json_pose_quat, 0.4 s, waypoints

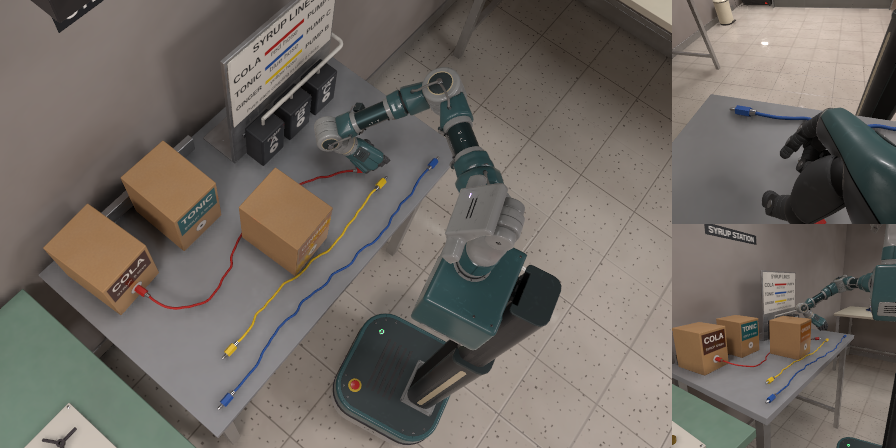R 386 -373 82, -9 -62 -78, -97 23 -7, 24, tips 15 20 124, 15 74 126, 7 44 74, -10 40 66, -21 39 60. Base. Camera 191 577 1665, 11 -40 -91, -88 -46 9
{"arm": {"position": [0.386, -0.373, 0.082], "rotation": [0.237, 0.576, -0.747, 0.230], "gripper": 0.024, "thumb": [0.015, 0.020, 0.124], "index": [0.015, 0.074, 0.126], "middle": [0.007, 0.044, 0.074], "ring": [-0.010, 0.040, 0.066], "little": [-0.021, 0.039, 0.060]}, "base": [0.000, 0.000, 0.000]}

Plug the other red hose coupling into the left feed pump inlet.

{"arm": {"position": [0.411, -0.334, 0.059], "rotation": [0.279, 0.389, -0.859, 0.184], "thumb": [0.015, 0.019, 0.124], "middle": [0.006, 0.044, 0.074]}}
